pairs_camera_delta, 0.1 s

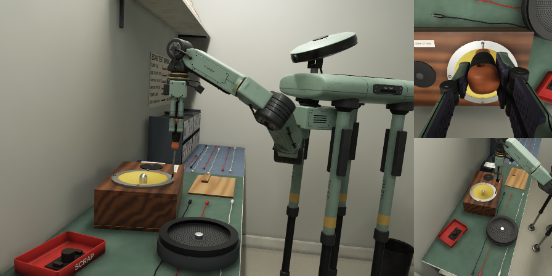R -101 -41 1164, -6 99 15, 1 15 -99, 31. Base. Camera 462, 7 -99 -15

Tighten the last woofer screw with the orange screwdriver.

position x=+0 y=-4 z=-1 rotation rx=+0.6 ry=-1.0 rz=+0.0 grip=-31 | base forward=+0 left=+0 turn_left=+0.0
